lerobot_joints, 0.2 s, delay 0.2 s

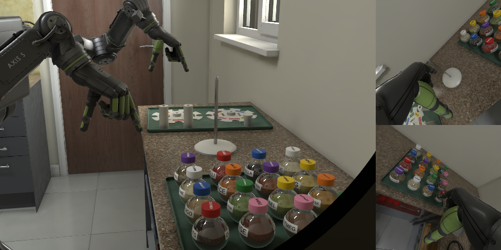R joints 55 59 -36 129 58 -98 51, 438 -256 244, 0 0 -100, 100 0 0, 72, tips 15 -12 123, 15 106 124, 6 44 75, -10 40 67, -21 39 60. L joints 71 48 -44 108 57 -99 43, 521 244 292, 0 0 -100, -100 0 0, 72, tips 15 12 123, 15 -106 124, 6 -44 75, -10 -40 67, -21 -39 60. Torso joints 447. Base. Camera 625 -1046 489, -3 96 -29, 100 3 0
{"right_j1.pos": 55.2, "right_j2.pos": 58.8, "right_j3.pos": -35.7, "right_j4.pos": 128.6, "right_j5.pos": 58.2, "right_j6.pos": -97.7, "right_j7.pos": 50.9, "right_grip.pos": 75, "right_thumb_x.pos": 15.1, "right_thumb_y.pos": -12.3, "right_thumb_z.pos": 123.0, "right_index_x.pos": 15.3, "right_index_y.pos": 105.5, "right_index_z.pos": 123.8, "right_middle_x.pos": 6.0, "right_middle_y.pos": 43.8, "right_middle_z.pos": 74.6, "right_ring_x.pos": -10.0, "right_ring_y.pos": 40.0, "right_ring_z.pos": 66.6, "right_little_x.pos": -21.0, "right_little_y.pos": 38.7, "right_little_z.pos": 59.8, "left_j1.pos": 70.9, "left_j2.pos": 48.1, "left_j3.pos": -43.8, "left_j4.pos": 108.1, "left_j5.pos": 57.4, "left_j6.pos": -98.5, "left_j7.pos": 42.8, "left_grip.pos": 75, "left_thumb_x.pos": 15.1, "left_thumb_y.pos": 12.3, "left_thumb_z.pos": 123.0, "left_index_x.pos": 15.3, "left_index_y.pos": -105.6, "left_index_z.pos": 123.8, "left_middle_x.pos": 6.0, "left_middle_y.pos": -43.7, "left_middle_z.pos": 74.5, "left_ring_x.pos": -10.0, "left_ring_y.pos": -40.2, "left_ring_z.pos": 66.5, "left_little_x.pos": -21.0, "left_little_y.pos": -38.7, "left_little_z.pos": 59.8, "t1.pos": 446.8, "forward.pos": 0.0, "left.pos": 0.0, "turn_left.pos": 0.0}

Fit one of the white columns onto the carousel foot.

{"right_j1.pos": 54.8, "right_j2.pos": 59.4, "right_j3.pos": -35.4, "right_j4.pos": 128.5, "right_j5.pos": 58.4, "right_j6.pos": -97.2, "right_j7.pos": 50.7, "right_grip.pos": 75, "right_thumb_x.pos": 14.9, "right_thumb_y.pos": -12.0, "right_thumb_z.pos": 123.1, "right_index_x.pos": 15.6, "right_index_y.pos": 105.6, "right_index_z.pos": 124.2, "right_middle_x.pos": 5.8, "right_middle_y.pos": 43.3, "right_middle_z.pos": 75.1, "right_ring_x.pos": -10.1, "right_ring_y.pos": 40.2, "right_ring_z.pos": 66.5, "right_little_x.pos": -20.7, "right_little_y.pos": 38.6, "right_little_z.pos": 59.9, "left_j1.pos": 71.2, "left_j2.pos": 47.7, "left_j3.pos": -44.1, "left_j4.pos": 108.2, "left_j5.pos": 57.2, "left_j6.pos": -98.9, "left_j7.pos": 43.1, "left_grip.pos": 75, "left_thumb_x.pos": 15.0, "left_thumb_y.pos": 12.0, "left_thumb_z.pos": 123.1, "left_index_x.pos": 15.6, "left_index_y.pos": -105.7, "left_index_z.pos": 124.2, "left_middle_x.pos": 5.9, "left_middle_y.pos": -43.2, "left_middle_z.pos": 75.1, "left_ring_x.pos": -10.1, "left_ring_y.pos": -40.4, "left_ring_z.pos": 66.4, "left_little_x.pos": -20.7, "left_little_y.pos": -38.6, "left_little_z.pos": 59.9, "t1.pos": 446.8, "forward.pos": 30.6, "left.pos": 102.8, "turn_left.pos": -3.9}
